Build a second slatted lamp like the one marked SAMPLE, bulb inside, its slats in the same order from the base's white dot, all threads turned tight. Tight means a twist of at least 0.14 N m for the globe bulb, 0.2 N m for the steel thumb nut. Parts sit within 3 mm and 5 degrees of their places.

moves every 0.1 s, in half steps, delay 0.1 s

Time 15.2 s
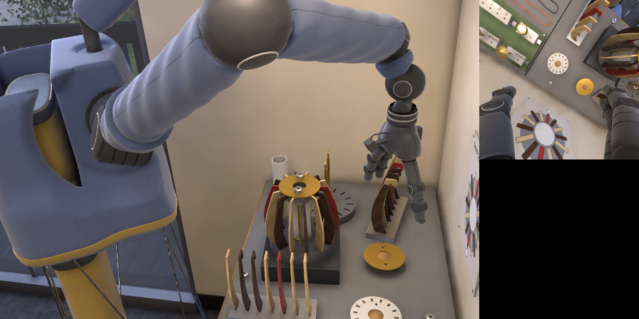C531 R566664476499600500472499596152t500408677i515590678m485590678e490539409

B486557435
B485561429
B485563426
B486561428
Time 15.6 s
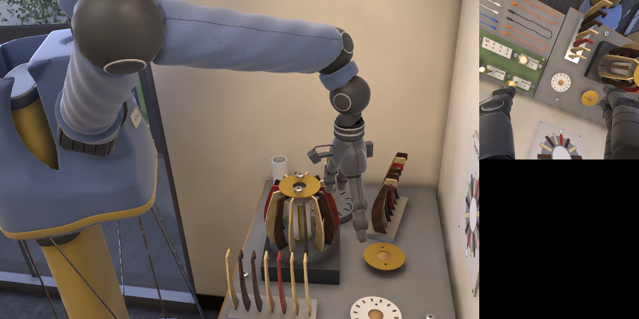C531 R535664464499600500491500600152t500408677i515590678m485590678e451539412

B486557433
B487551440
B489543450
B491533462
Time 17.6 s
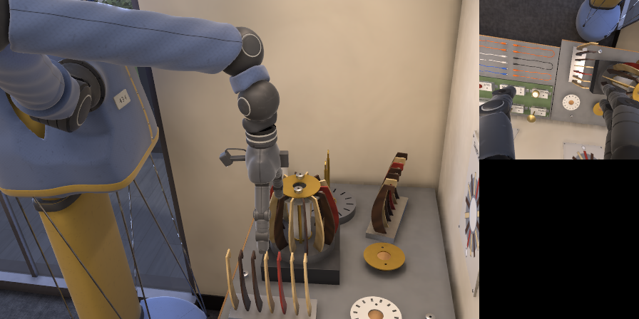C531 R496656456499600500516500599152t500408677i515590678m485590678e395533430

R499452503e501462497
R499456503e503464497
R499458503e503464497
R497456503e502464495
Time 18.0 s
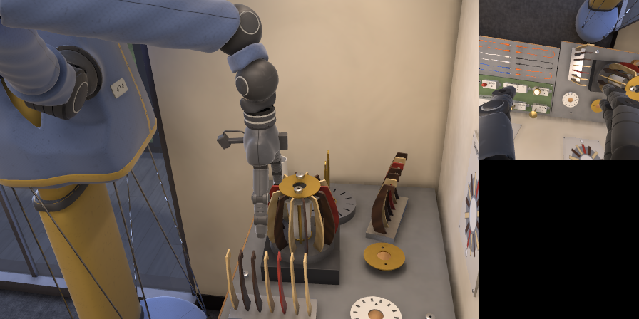C531 R496647456499600501516500599152t500408677i515590678m485590678e395524430

R497454503e502462495
R498452505e503460497
R498458505e503464497
R499470503e506472494
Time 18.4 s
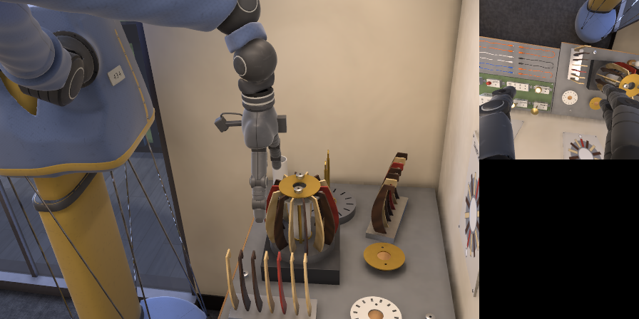C531 R496637456499600500516500599152t500408677i515590678m485590678e395514430

R499484503e504486494
hold
hold
hold
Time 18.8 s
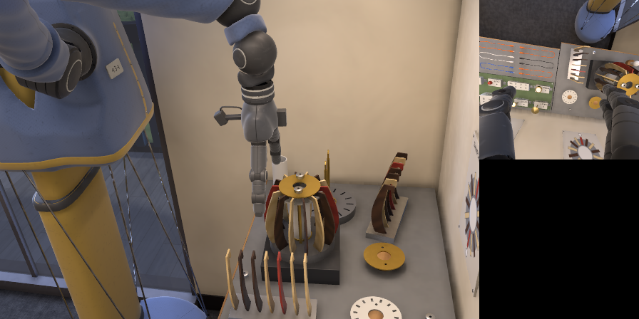C531 R496635456499600501516500599152t500408677i515590678m485590678e396510429

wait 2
R497496503
hold
R496496499
R495496498
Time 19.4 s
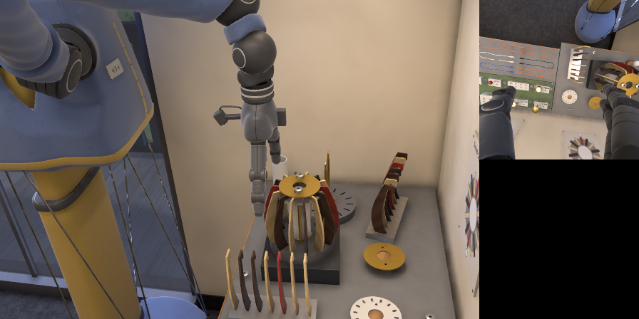C531 R496635456499600500516500599152t500408677i515590678m485590678e396510429

R495496498499502498500
R493496498
R492494494501502497500
R491494493
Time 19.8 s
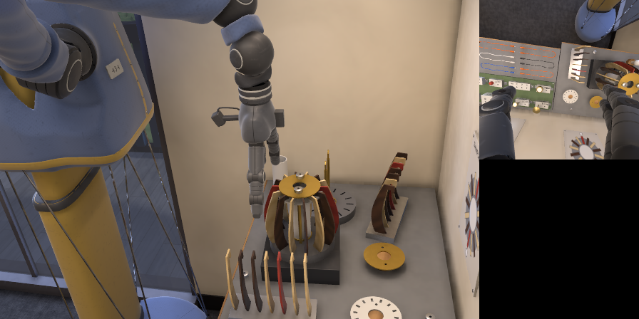C531 R495635455500600501517500599152t500408677i515590678m485590678e394511429

R491494493
R491494493502502499500
R488494491e484506491
R488496489501502497500e480506492
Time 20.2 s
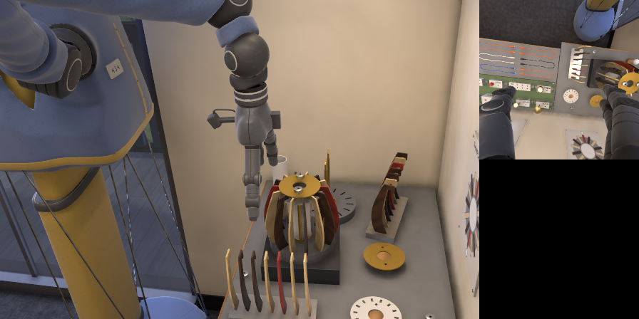C531 R493634452501600502518498598152t500408677i515590678m485590678e390512427

R488494489501504497500
R485496488501504497500
R485496486501502497500
R485496486501502497500
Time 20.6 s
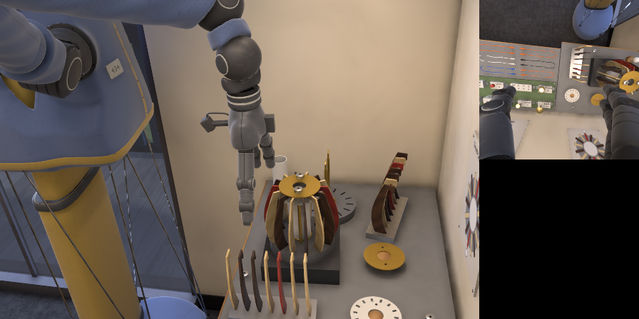C531 R491634449503600503520496598152t500408677i515590678m485590678e386513425

R483496487501504497500e474514488
R483496487503504497500e473514488
R483498487503504497500e471518485
R483500487503504497500e471522485
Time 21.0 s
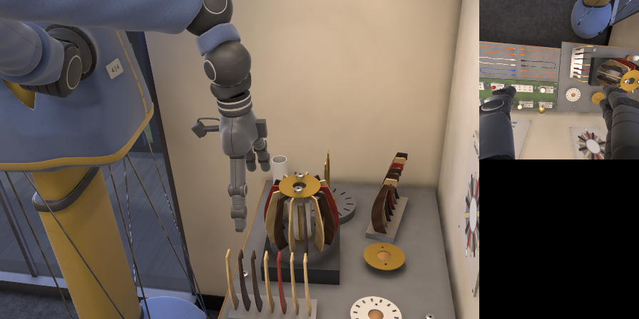C531 R488634445505600505523494597152t500408677i515590678m485590678e379516423

R481502488503502497500e469524485
R481500488503502497500e469526483
R481502488503504497500e469526483
R483502487505504496500e469528483
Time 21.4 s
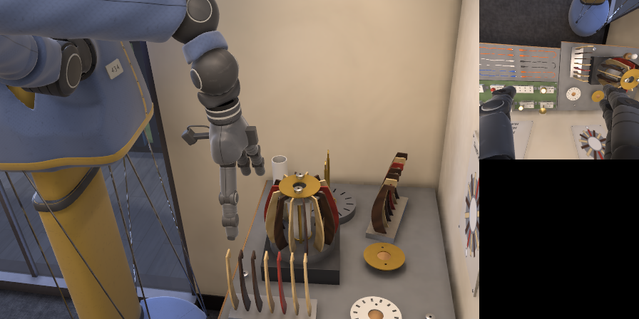C531 R484634442508599508524490596152t500408677i515590678m485590678e372520420

R481504490505502496500e469532483
R482506491505502496500e469532483
R483508493505504496500
R483508493505504496500
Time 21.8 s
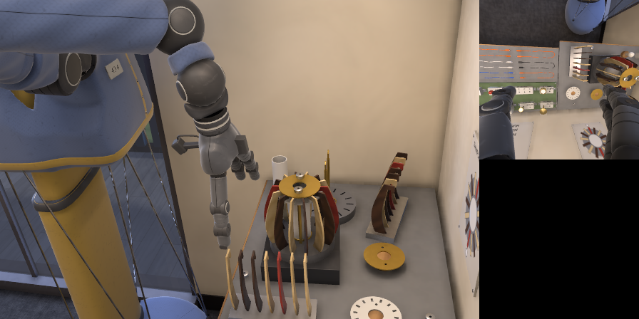C531 R481636439511599512526485595152t500408677i515590678m485590678e365526417

R483510495505502496500
R484512497505502496500
R487512498507502495500
R487514500507500495500
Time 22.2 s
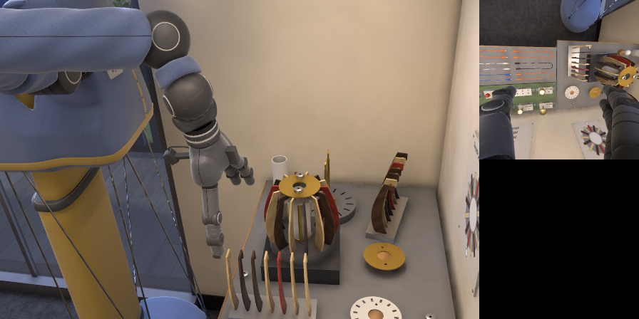C531 R478639438515598516528480594152t500408677i515590678m485590678e358534413

R489516504507500495500
R489516506507500495500
R493516509507500495500
R493516511507500495500
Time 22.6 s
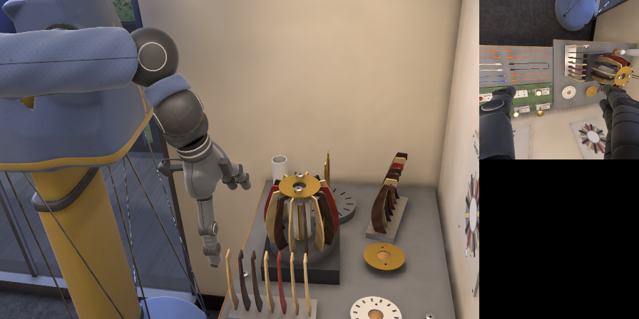C531 R476643438518596522527474593152t500408677i515590678m485590678e352543410

R495518515509498495500e482554485
R498520518509498495500e481560483
R500520519509498495500e488560485
R504520522507496495500e493558486
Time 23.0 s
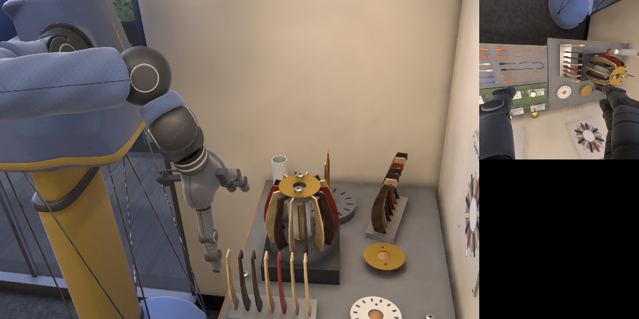C531 R476648441522594528525467591152t500408677i515590678m485590678e348554407

R505520526506496494500e496558489
R508520529508496493500e497556491
R511518532509496495500e500554489
R513518536509494495500e509558490
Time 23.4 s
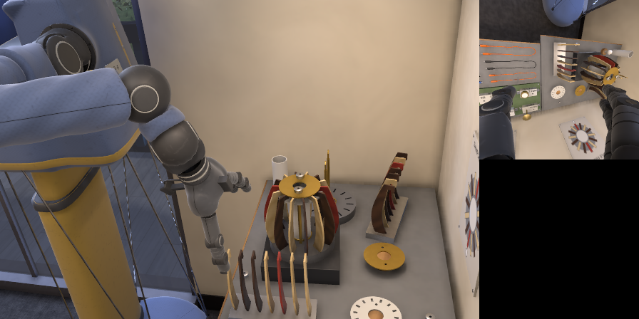C531 R477653446525591534520461590152t500408677i515590678m485590678e347566404

R516518539509494495500e509556490
R516518541509494495500e510550492
R518518545509492495500e517548494
R519516548509492495500e521552495
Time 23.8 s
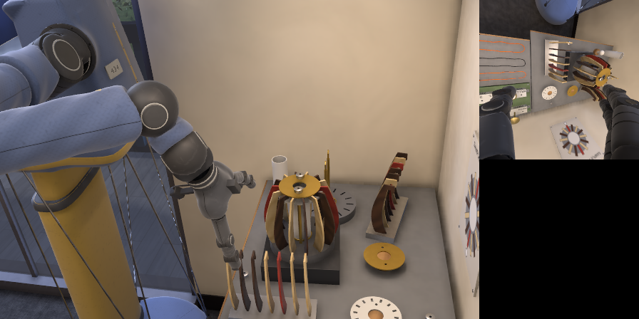C531 R481657454526587541515454588152t500408677i515590678m485590678e350579402

R522514552509492495500
R526514555509492495500
R525516559509490497500e531550498
R526514563509490497500e537544497
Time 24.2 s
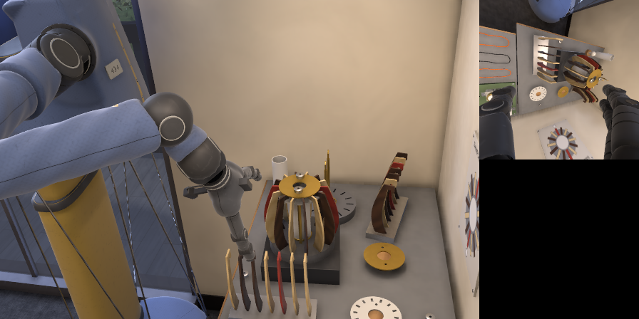C531 R486661465526583548508448585152t500408677i515590678m485590678e356591401

R530510568509490495500e542540498
R532510572509490497500e545542501
R529508570509490497500e549540502
R528506575508488497500e554540504
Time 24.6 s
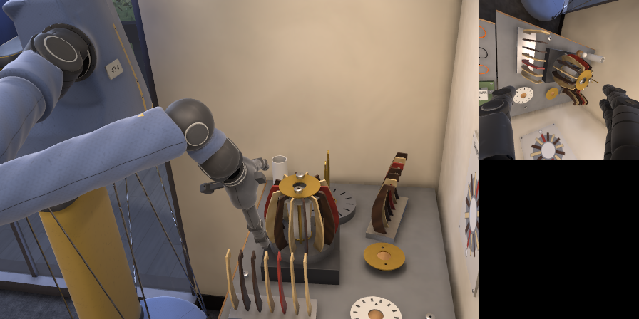C531 R493664479524579556500442582152t500408677i515590678m485590678e366602401

R527502575508488497500e559534505
R527500577506488498500e561526506
R527498577505486496500e562524508
R526496580505486496500e563522510
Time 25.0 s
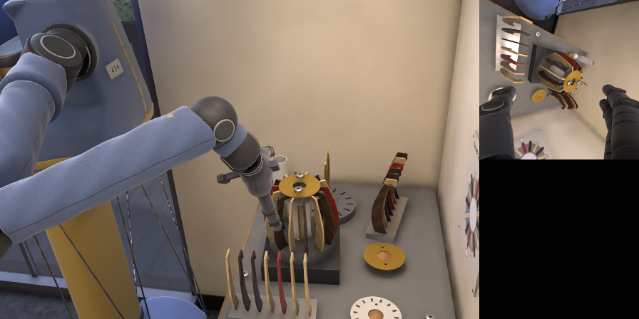C531 R499665495520576562492439579152t500408677i515590678m485590678e380610402

R522494581504486499500e563520512
R522492579503486497500e566514513
R522490579503486497500e564508514
R517490579501486497500e569502516
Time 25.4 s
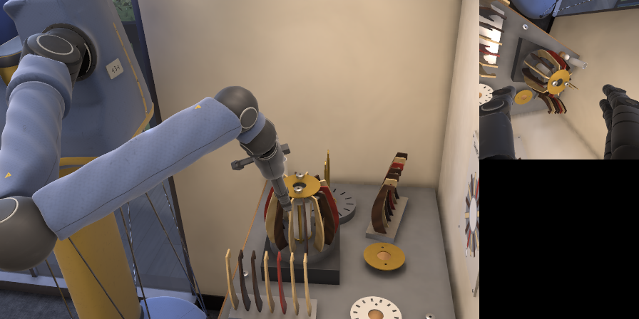C531 R505664512515574566482437575152t500408677i515590678m485590678e395614405

R515488579499484498500e570500518
R515488578499484498500e571496520
R513486574499486496500e569490520
R511486573497486497500e567484521
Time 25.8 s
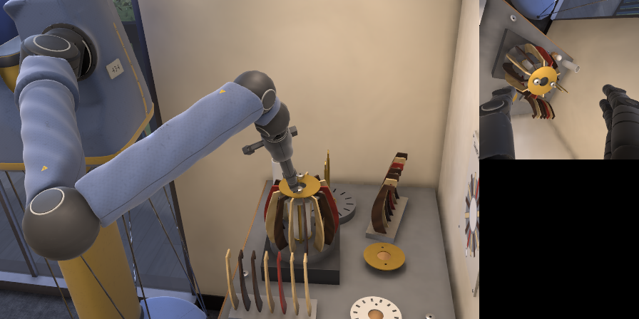C531 R508662528508574567473437573152t500408677i515590678m485590678e411614409

R506486572497484497500e567480523
R506486570495484498500e566482525
R504486566495486498500e564478526
R503486563495486498500e560472526
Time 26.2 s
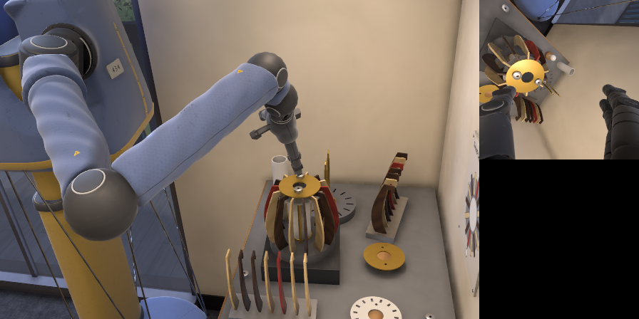C531 R510660543502576565463440571152t500408677i515590678m485590678e427610414

R500486561492486496500e561466527
R499486558492486496500e561462529
R498488556490486497500e553464530
R497488552490486497500e554462532
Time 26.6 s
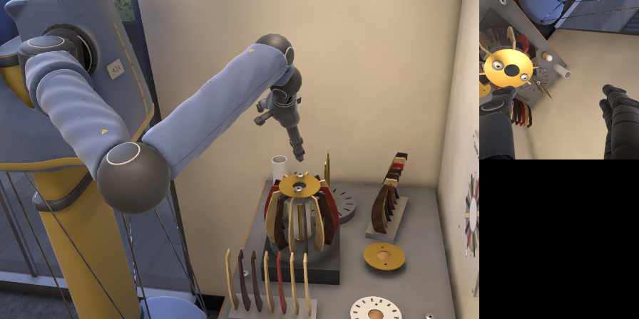C531 R511658555497579561454445570152t500408677i515590678m485590678e441603421

R496490550490488497500e551456531
R497490546490488497500e549452530
R495490540490488497500e542458530
R494490538488488496500e543454532
